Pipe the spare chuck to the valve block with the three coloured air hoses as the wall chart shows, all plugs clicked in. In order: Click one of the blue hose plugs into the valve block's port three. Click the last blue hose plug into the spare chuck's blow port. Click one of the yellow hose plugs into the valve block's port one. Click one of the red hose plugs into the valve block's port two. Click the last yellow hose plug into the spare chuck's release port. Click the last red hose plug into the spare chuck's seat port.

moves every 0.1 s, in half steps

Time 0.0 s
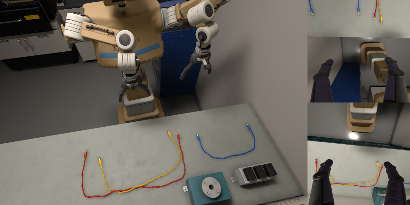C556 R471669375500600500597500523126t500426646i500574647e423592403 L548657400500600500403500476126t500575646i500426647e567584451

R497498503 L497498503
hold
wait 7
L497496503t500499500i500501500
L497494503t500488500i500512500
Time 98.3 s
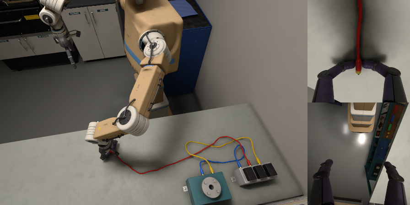C556 R385653432500600500532500405126t500426646i500574647e406580481 L432736326496600503445500417013t500515630i500485630e478633323

Lt500498500i500504500
Lt500502500i500500501
Lt500496497i500508495
Lt500490494i500516490
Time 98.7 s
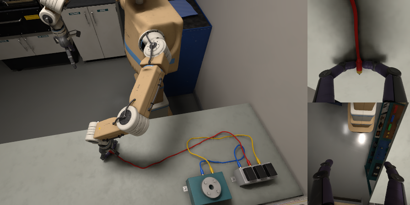C556 R385653432500600500532500405126t500426646i500574647e406580481 L432736327496600503445500417009t500514629i500488629e479633323

Lt500486492i500520487
hold
Lt500487492i500520488
hold
L500494502
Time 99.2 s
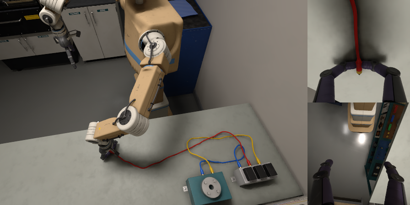C556 R385653432500600500532500405126t500426646i500574647e406580481 L432736327496600503445500417007t500513628i500489629e479633323

L500484502
L502472501
L503460503
L501454504
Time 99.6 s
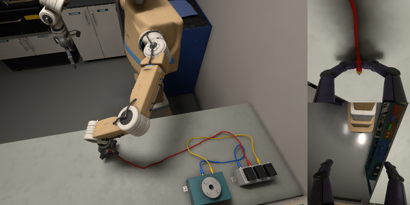C556 R385653431500600500532500405126t500426646i500574647e406580481 L432732326496600503445500417007t500513628i500489629e480630322

L501456504
L501466504
L500478502
hold
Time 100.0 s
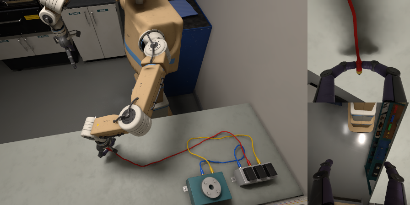C556 R385653432500600500532500405126t500426646i500574647e406580481 L432725326496600503445500417007t500513628i500489629e481627321

hold
L503496503
hold
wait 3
L513482505500490500500
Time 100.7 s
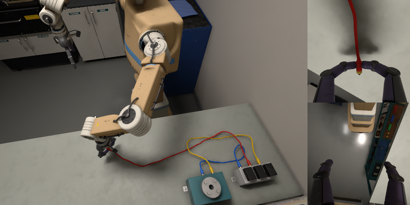C556 R385653432500600500532500405126t500426646i500574647e406580481 L432725326496600503445500417007t500513628i500489629e481627321

L528468508500476502500
L552458511500452502500
L571458512500432500500
L585464513502418500500
